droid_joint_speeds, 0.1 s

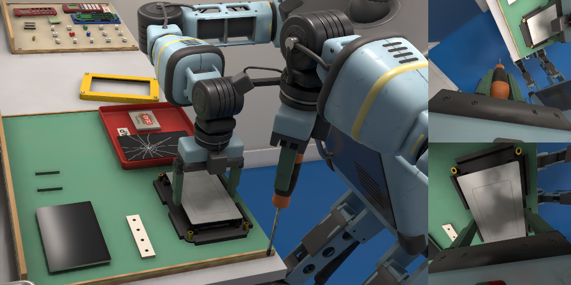R joints 112 15 -91 113 -96 90 8, 380 -5 49, -1 -1 -100, -100 0 1, 99. L joints 143 55 -86 128 117 -100 36, 361 219 248, 0 -1 -100, -64 -77 1, 29. Torso joints 386. Base. Camera 758 813 708, -36 -78 -52, -93 35 13

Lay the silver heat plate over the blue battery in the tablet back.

[-0.08, 0.06, -0.08, 0.02, -0.11, -0.07, -0.03, 0.12, 0.00, -0.01, 0.00, -0.01, 0.00, 0.00, 0.01, 1.00, 0.000, 0.000, 0.000, 0.00]
